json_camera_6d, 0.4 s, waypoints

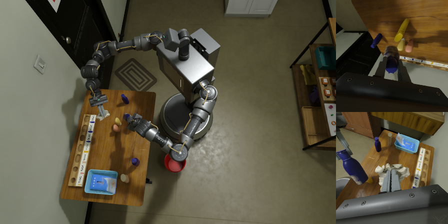R -437 12 1448, 18 90 39, -88 32 -34, 2. L -252 52 1464, -41 -14 90, -46 88 -8, 27. Base. Camera 2344, -5 -37 -93
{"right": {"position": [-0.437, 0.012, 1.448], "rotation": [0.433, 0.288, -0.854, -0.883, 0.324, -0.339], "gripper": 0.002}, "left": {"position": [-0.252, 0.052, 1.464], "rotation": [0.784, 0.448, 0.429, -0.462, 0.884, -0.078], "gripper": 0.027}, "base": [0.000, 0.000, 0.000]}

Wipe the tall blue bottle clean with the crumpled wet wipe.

{"right": {"position": [-0.377, -0.002, 1.452], "rotation": [0.255, 0.301, -0.919, -0.948, 0.265, -0.176], "gripper": 0.000}, "left": {"position": [-0.253, 0.052, 1.465], "rotation": [0.643, 0.400, 0.653, -0.470, 0.879, -0.077], "gripper": 0.015}, "base": [0.000, 0.000, 0.000]}
